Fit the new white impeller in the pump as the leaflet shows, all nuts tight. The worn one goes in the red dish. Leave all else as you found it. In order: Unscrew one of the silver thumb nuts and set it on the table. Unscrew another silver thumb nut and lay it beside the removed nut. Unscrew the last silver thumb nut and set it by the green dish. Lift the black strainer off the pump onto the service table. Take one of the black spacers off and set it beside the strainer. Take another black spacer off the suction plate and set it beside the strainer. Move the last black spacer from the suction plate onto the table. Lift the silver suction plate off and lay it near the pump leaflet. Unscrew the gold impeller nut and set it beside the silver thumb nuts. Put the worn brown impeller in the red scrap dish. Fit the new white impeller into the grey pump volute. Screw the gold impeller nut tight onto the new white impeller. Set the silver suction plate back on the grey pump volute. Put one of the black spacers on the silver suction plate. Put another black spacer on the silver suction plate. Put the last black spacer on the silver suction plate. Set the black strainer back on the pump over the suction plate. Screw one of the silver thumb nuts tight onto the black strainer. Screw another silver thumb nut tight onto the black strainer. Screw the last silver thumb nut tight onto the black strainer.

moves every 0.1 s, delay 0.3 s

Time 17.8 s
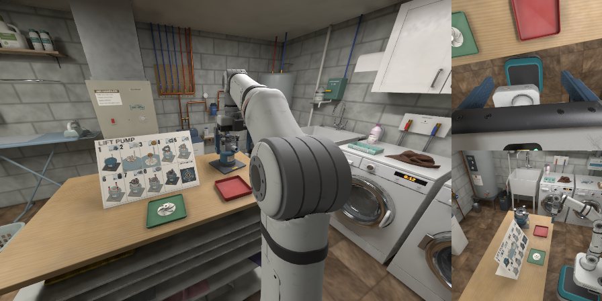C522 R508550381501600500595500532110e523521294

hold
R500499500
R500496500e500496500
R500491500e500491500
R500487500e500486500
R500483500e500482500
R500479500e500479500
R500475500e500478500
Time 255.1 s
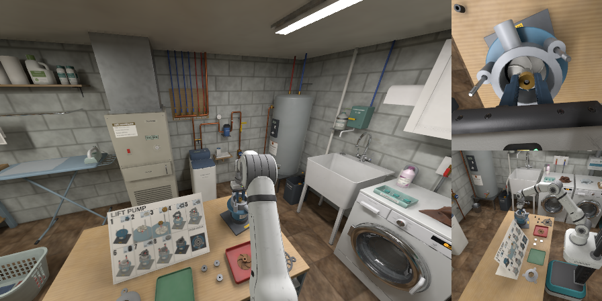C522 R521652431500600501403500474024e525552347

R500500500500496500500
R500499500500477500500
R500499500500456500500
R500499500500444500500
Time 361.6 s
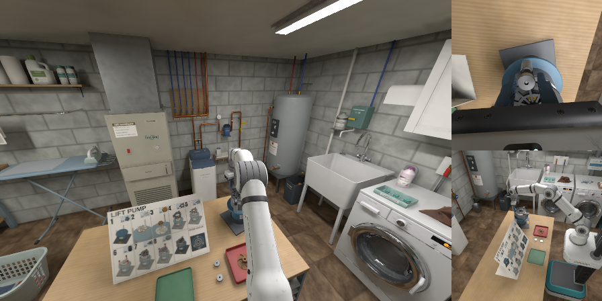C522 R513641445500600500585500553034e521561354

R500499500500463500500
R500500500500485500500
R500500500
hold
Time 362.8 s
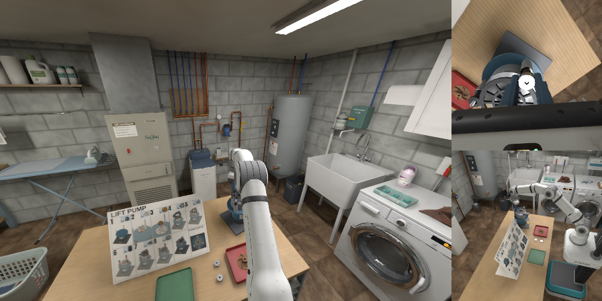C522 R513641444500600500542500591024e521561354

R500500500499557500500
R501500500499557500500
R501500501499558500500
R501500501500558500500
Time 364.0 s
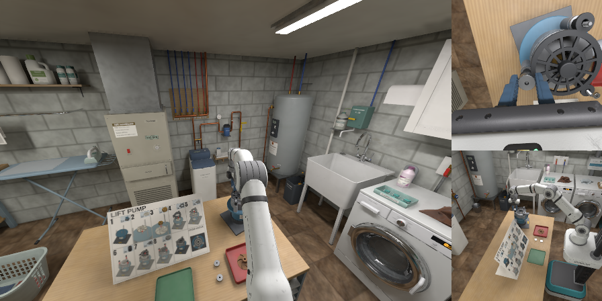C522 R513641444500600500525500403027e521561354

hold
hold
R500500500500502500511
hold
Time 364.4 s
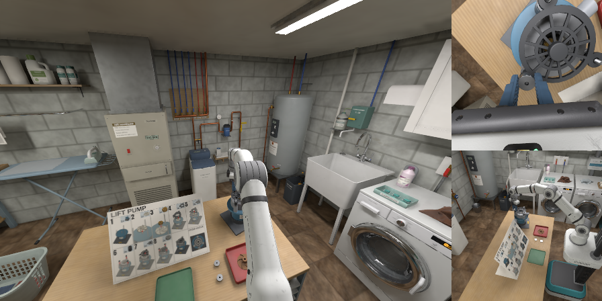C522 R513641444500600500485500401025e521561354

hold
hold
hold
hold
R500488499
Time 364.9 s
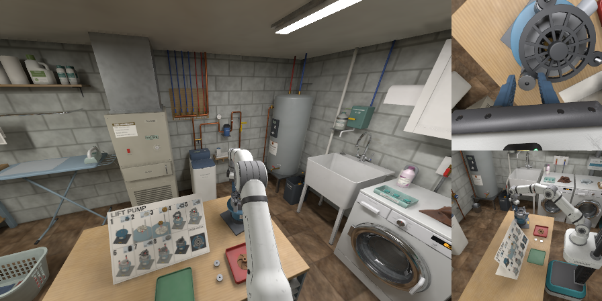C522 R513641444501600500483500401036e521561354

R499478496501498500506
R497478485501491500500
R494488471500484500500
R491495456499476500500
R489498444500469500500
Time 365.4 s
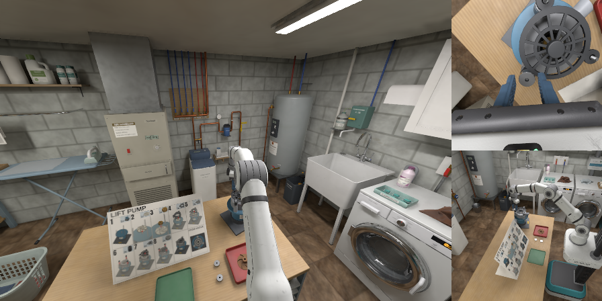C522 R513637444500600500484500401036e521559353

R488499438500465500500
R487499437500465500500
R487503438499465500500
R487507438499464500500
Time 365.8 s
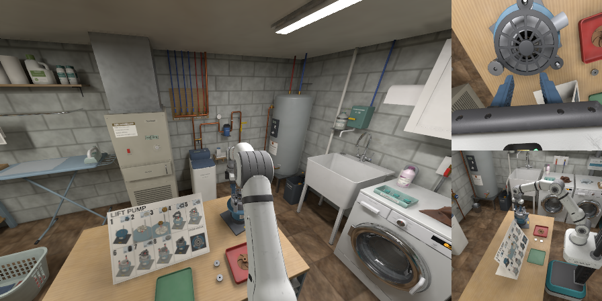C522 R509634427500600500516500401042e520545339

R488516440499464500500
R488524443499464500500
R489531447499464500500
R489534448500465500500
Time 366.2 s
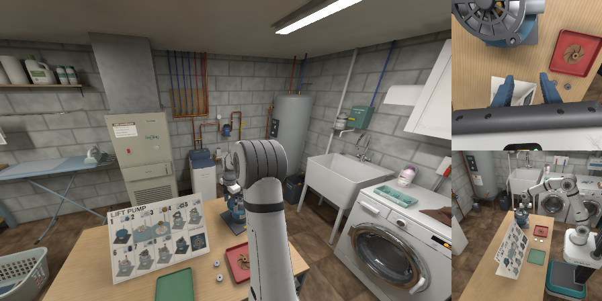C522 R504635402500600501563500422042e519531321

R490536448500465500500
R490536449499465500500
R489536450499465500500
R490537451500465500500
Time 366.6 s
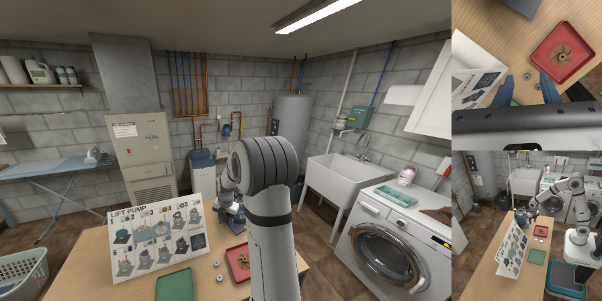C522 R500647379500600501593500464042e517527311

R492540458500465500500
R494543469500467500500
R496538484500474500500
R499529494500482500500
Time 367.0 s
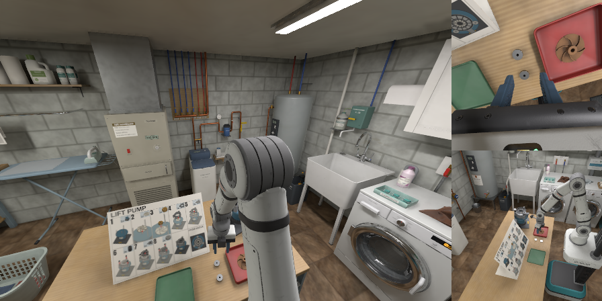C522 R496663358500600500599500514042e514526309

R500515499500491500500
hold
hold
R500499500500500500500
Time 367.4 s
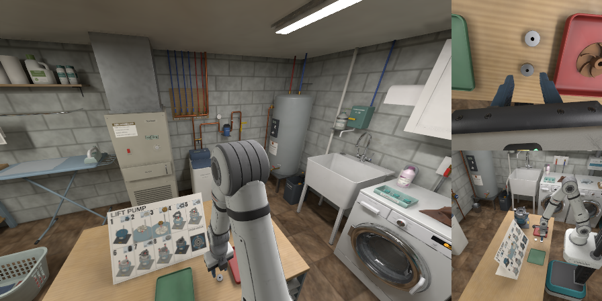C522 R494678349500600500586500551042e507532319

R501501500
R500510500
R500520500
R500525501
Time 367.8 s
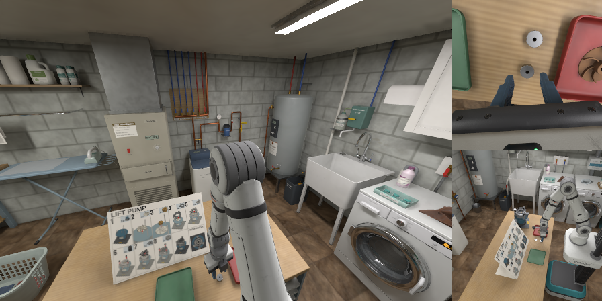C522 R494679349500600500585500553042e507533320

R500523501
R500514500
hold
hold
